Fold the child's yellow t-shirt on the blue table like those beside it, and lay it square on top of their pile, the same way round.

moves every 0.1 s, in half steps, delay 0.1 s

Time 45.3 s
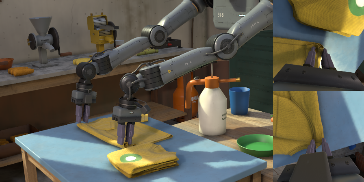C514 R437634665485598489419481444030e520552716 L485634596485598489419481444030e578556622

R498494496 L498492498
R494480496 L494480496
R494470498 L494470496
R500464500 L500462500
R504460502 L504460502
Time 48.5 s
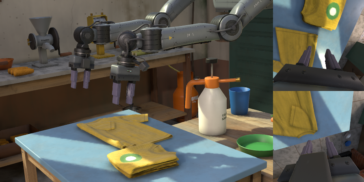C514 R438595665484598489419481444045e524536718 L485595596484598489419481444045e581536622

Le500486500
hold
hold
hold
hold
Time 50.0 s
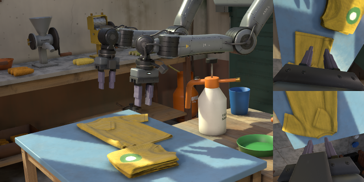C514 R469603676491599493418489443039e549559730 L506604610491599493418488443036e598554631

R572538524504500494500 L542538528504500494500
R567538522504500494497 L540540526504500494500
R563540522504500494500 L535542524504500496500
R559544523504500496500 L533544522504500496500
R555548521504500496500 L529544518504500496500
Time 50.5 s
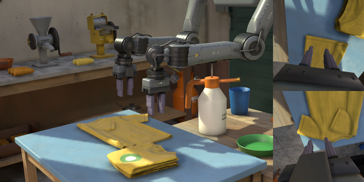C514 R486613681496600496418494443039e560565736 L516614616495600496418494443036e605559635

R549552519504500496500 L525546517504500496500
R541550516504500496500 L521546515502500496500
R537550514502500496500 L517544513502500496500
R531546512502500496500 L515540509
R527538510 L510534507502500498500
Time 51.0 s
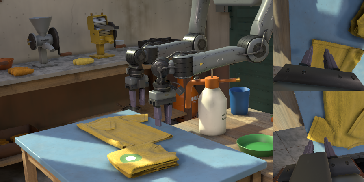C514 R499627686499600499418499443036e569568743 L522627620499600499418498443036e610561636

R514520505 L506520504
hold
R498500500
hold
hold
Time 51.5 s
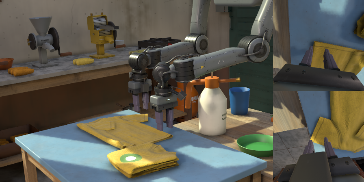C514 R501630687500600500418500443036e571568744 L523630621500600499418499443036e610561635

hold
R500506500 L500506502
R500514502 L502514502
R500520502 L502520500
R500522502 L502522500502500498500
R500520502 L502520502
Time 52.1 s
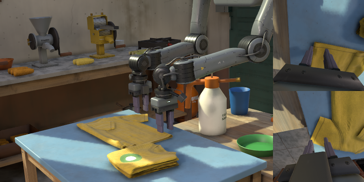C514 R501633687500600500418500443036e571568744 L524633621500600500418499443036e610561635

R500516502502500500500 L500514502
L500508500
hold
hold
hold
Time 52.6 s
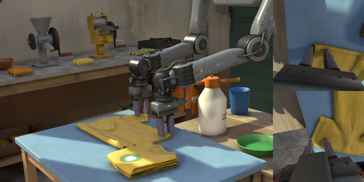C514 R501636687500600501418501443036e570568744 L524636621501600500418501443036e609561634

hold
R500504500 L500504500
R500506500 L500506500
R500506500 L500504500
R500506500 L500504500
R500508500 L500506500
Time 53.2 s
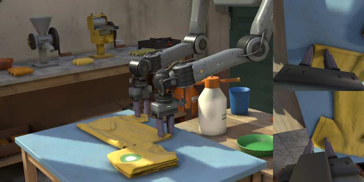C514 R501638687500600501418501443036e570568744 L524638621500600500418501443036e609560634

R500508500 L500508500
R500506500 L502508500500502500500
R500506500 L502506500
L502508500
hold
R502508502
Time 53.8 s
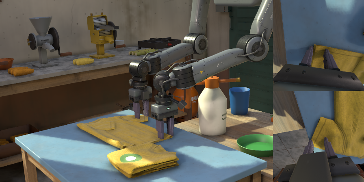C514 R501639687500600501418501443036e570568744 L523639621500600500417500444036e609560634

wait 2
R502506502500500500493 L502508502500500500493
hold
L504506502
L504506502502500498504
R502506502
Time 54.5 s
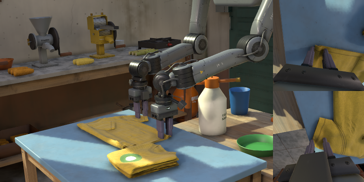C514 R501639687500600500418500443029e570568744 L523639621499600500418499443029e609560634

hold
R502506502500500500496 L504508502500500498496
R502508502 L504508502
L506508502502500500500
hold
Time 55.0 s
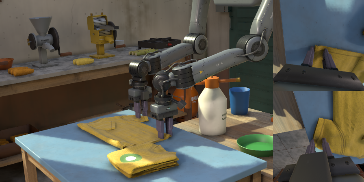C514 R501639687500600500418500443025e570568744 L523639621499600500418499443025e609560634

hold
hold
R504506504500500500495 L506510504500500498495
hold
R504508502
L506508504502500498500
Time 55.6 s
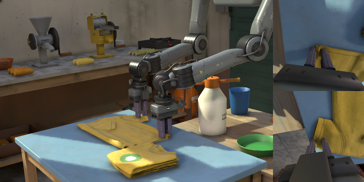C514 R501639687500600500418500443025e570568744 L523639621499600499418499443020e609560633

R504508504
hold
R504508504500500500495 L506510504502500498495
hold
L508508504
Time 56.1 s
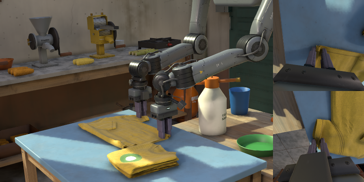C514 R501639687500600500418500443016e570568744 L523639621499600500418499443020e608560633

R504510504
hold
R504508504
R504508504502500500494 L506508504500500498495
hold
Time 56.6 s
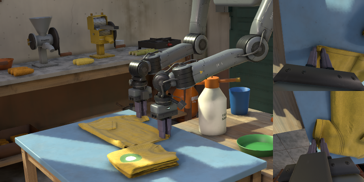C514 R501639687500600500418500443016e570568744 L523639621499600500418499443011e609560634

hold
hold
R504508504500500500495 L508510504502500498494
R504508504500500500495 L508510504502500498494
hold
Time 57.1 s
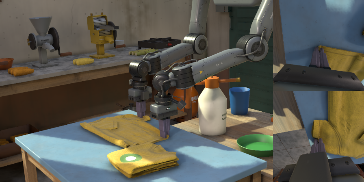C514 R501639687500600500418500443003e570568744 L523639621500600500418500443004e608560633

hold
hold
R504510504
hold
R504508504 L506508504
hold
L506510504
hold
hold
hold
L506508504
hold
hold
hold
L506510504
hold
hold
hold
L506508504
hold
hold
L506510504
hold
R504510504
hold
R504508504 L506508504
hold
hold
hold
L506510504
hold
hold
L506508504
hold
hold
hold
hold
hold
R504510504
L506510502
R504508504
L506508504
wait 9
R506506506 L508504504
R508504506 L510502505
R508502508 L510500505
R508500508 L510498505
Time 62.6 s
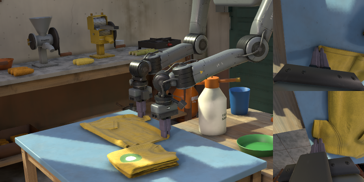C514 R501639687500600500418500443003e571568745 L524639622500600500418500443004e609561634

R508498508 L508496506
R508498506 L508496506
R510498505 L508498508
R512498507 L510500507
R515500511 L515500509
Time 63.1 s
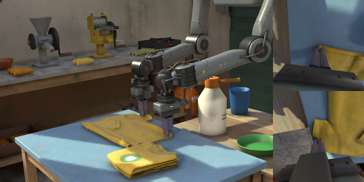C514 R504638689500600500418500443003e573569746 L526638623500600500418501443004e612562635

R515500511 L517500511
R519500513 L519502515
R521500515500500498500 L521502515
R521500515 L521502515
R521500515 L519500515
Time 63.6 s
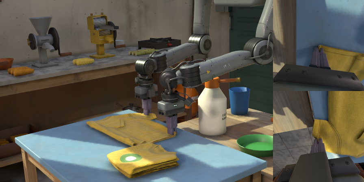C514 R509638693501600500418501443003e578570750 L531638626500600500418501443004e618565638

R519500513 L519500515
R517500513 L519500513
R515500511 L517500511
R513500509 L512500507
R508500506 L508500506
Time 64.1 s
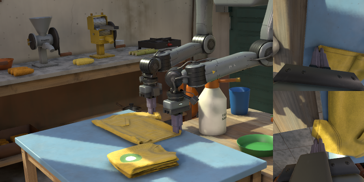C514 R514638696501600500418501443003e582570754 L536638630500600500418500443004e623567640

R504498504 L504500504
R498490500 L500496502
R494480496 L500494500502500498500
R489470491502500498500 L498492498504500496500
R483462489 L496490498504500496500
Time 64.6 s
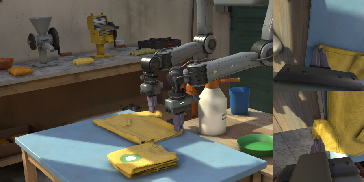C514 R514635696501600500418501443003e583570754 L537637631501600501418501443004e624567641

R479456487 L496488496504500496500
R481458485502500498500 L498488498504500494500
R481464485 L496490498504500494500
R477470483502500498500 L494492496
R473474482 L496494496502500496500
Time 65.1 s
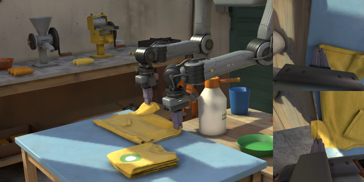C514 R509625693502600502418503443003e578570749 L536634630506600504418507443004e619566643

R473476480502500498500 L496494496504500494500
R469478478 L494494496504500494500
R465480476502500498500 L492494494504500496500
R467482476 L494496494504500496500
R469486476500500498500 L494496494504500496500
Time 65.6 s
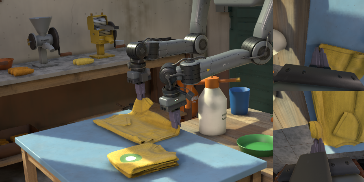C514 R501618687504600503418505443003e569568742 L535632629510599507418512444004e615564643

R471492478500500498500 L494498496504500496500
R471496480502500498500 L492498496504500496500
R473502482 L494500494504500494500
R475508483502500498500 L494500494
R477514483 L494500494502500496500
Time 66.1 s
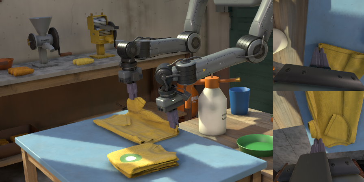C514 R492616681506600504418508443003e560564735 L533632628515598511419518444004e609562642

R477516483 L494500496504500494500
R477518485502502498500 L494500494504500494500
R479520485 L494500494504500496500
R481520485500500498500 L494500496504500496500
R483520487 L496502498504500496500
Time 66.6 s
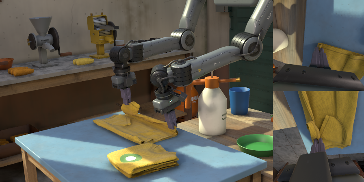C514 R486621677508599506418510444003e553560730 L531632626519597514420523445004e604559640

R483520489502500498500 L494502496504500496500
R485520489 L494502496504500496500
R483518487 L494502494502500496500
R485520489502500498500 L498502496502500494500
R487522491 L498504496504500494500
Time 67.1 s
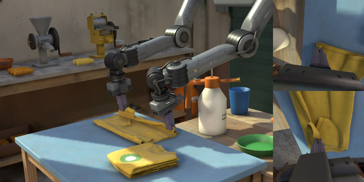C514 R481626674510599507418512444003e546556725 L529632625523596516421529446004e599556638

R487520491 L496504496504500496500
R490520493500500498500 L496504498504500496500
R492520494502500498500 L498504500504500496500
R494512496
hold
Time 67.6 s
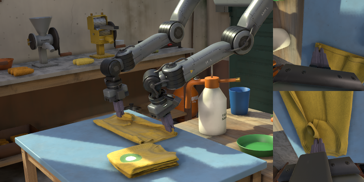C514 R478632672512599508418515444003e539549720 L528633625528594520423534447004e594552635

hold
hold
R500500500
L500500498
L500500496
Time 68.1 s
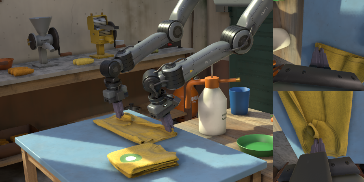C514 R478633671512599508418515444003e539549720 L528633625528594520423534447004e594552635

hold
hold
hold
hold
R498500500500500500516 L498500500500500500515
R496500498500500500533 L496500498500500500533
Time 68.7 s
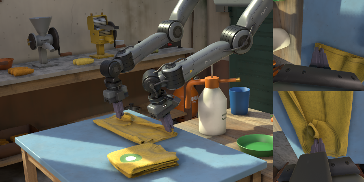C514 R478633671512599508418515444003e539549720 L528633624528594520423534447004e594551634

R494500496 L494500496
R492500492 L492500494
R489500491 L487500491
R483498487 L483500487
R479498487 L479498485
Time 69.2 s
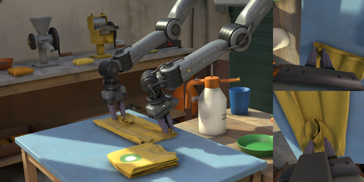C514 R476633670512599508418515444036e536546718 L526634623528594520423534447025e591549633

R481492487 L479492485
R487478491 L483480487
R494466494 L488466493
R498456498 L494452498
R498448500 L498448500
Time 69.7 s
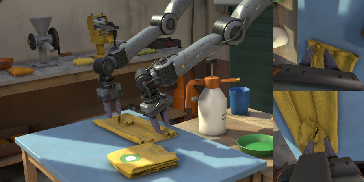C514 R472628667512599508418515444036e532540715 L521629619528594520423534447037e586543629

R500466502 L502468498
hold
R500500500
hold
hold
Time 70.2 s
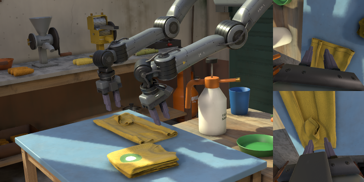C514 R472621667512599508418515444036e534544717 L521622619528594520423534447037e588546632

hold
L500500502
hold
hold
L502500500
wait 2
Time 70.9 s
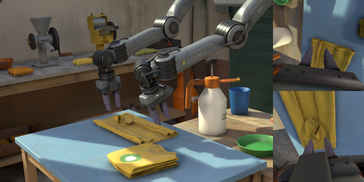C514 R472621667512599508418515444036e534544717 L522622619528594520423534447037e588546632

R512504507498500504491
R527510516494500506482
R537516524494500506500
R531514520494500506479
R523512515494498506500
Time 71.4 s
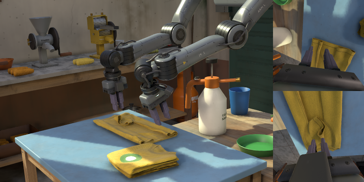C514 R478623671507600505418509444012e542552723 L522622620528594520423534447037e589546632

R521514513496498506490
R519518511496500506500
R515522509494500508500
R510524507494500508500
R510526507494500506500
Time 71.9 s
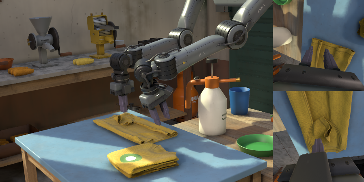C514 R483628674500600500418500443000e551560730 L522622619528594520423534447037e589546632

R508526506494500506500
R506524504494500506500e521510511
R504518502496500506500e518508507
R500510496496500508500
R492506492496500506500
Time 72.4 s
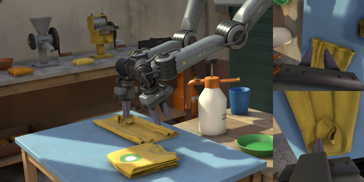C514 R485634675494600496418493443000e556563733 L522622619528594520423534447037e589546632

R483504491496500504500
R479502485496500504500
R479502485496500504500
R481500485
R481500487498500504500
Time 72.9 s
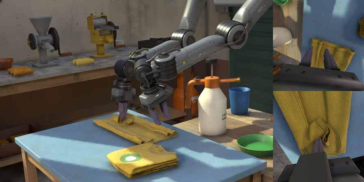C514 R480635672490599493419487443000e554562732 L522622619528594520423534447037e589546632

R481500487496500504500
R481500487496500504500
R481500485498500504500
R481500485498500504500
R481498485496500504500
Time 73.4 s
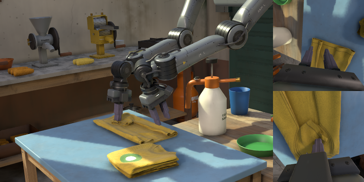C514 R475635668486599490419483444000e550559729 L522622619528594520423534447037e589546632

R483500485
R483500485498500504500
R481500485496500504500
R479500485496500504500
R479500485498500504500
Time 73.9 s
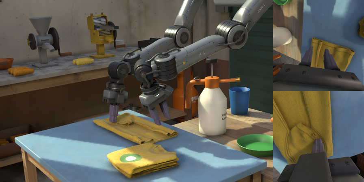C514 R470635664483598488420479444000e547556726 L522622619528594520423534447037e589546632

R479500483498500504500
R481502485496500504500
R485502489
R490500493
R494496494
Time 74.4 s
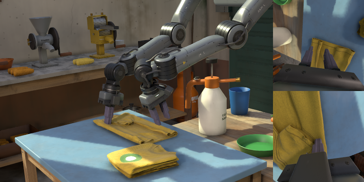C514 R465636660480597486421475444000e542552723 L522622619528594520423534447037e589546632

R498494498
R500488502
R498480504
R496474504
R496474502
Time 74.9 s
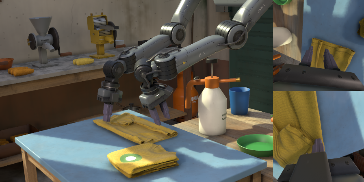C514 R464632660480597486421475445000e542552723 L522622619528594520423534447037e589546632

R498484502
hold
hold
hold
R504500508502500498513
R507500516504500496532
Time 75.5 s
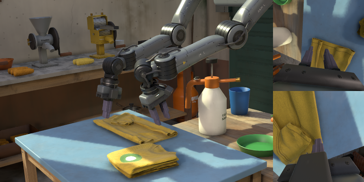C514 R463629661480597486421475445000e542553724 L521622619528594520423534447037e589546632

R509502521506500494500
R511500521506500492540
R513500523506500492540
R514500525507500490540
R514500525507502490540
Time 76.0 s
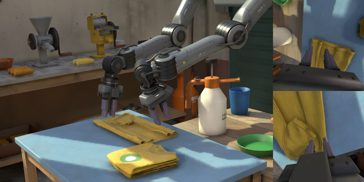C514 R466629666486598490419483444036e543555726 L521622619528594520423534447037e589546632

R511500523507502490540
R513502523507500490529
R513502521507500490500
R511508521507500490500
R509514519508500492500
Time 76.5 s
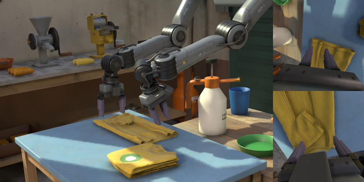C514 R470630673497600498418496443094e543555727 L522622619528594520423534447037e589546632

R507516516
R507520512502500498500
R505520510
R502516508
hold
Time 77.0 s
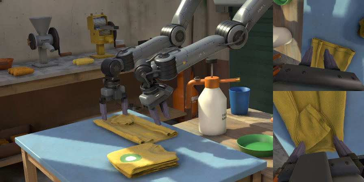C514 R472634677500600501418500443094e542555728 L522622619528594520423534447037e589546632

R500504502
hold
hold
hold
R500502500
R500504500
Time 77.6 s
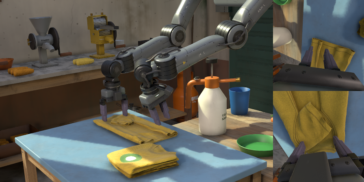C514 R472635677500600501418500443094e542555728 L522622619528594520423534447037e589546632

R500506500
R500506500
R500506500
R500504500
R500504500
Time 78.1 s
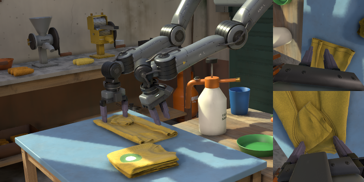C514 R472637677500600501418500443094e542554727 L521622619528594520423534447037e589546632

R500504500
R500504500
hold
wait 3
R500502500
R500504500
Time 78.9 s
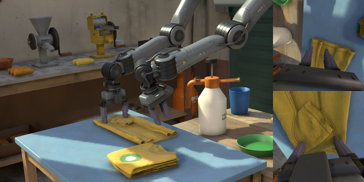C514 R472638677500600501418500443094e542554727 L521622619528594520423534447037e589546632

hold
hold
R500504500
hold
R498504504
R497504510
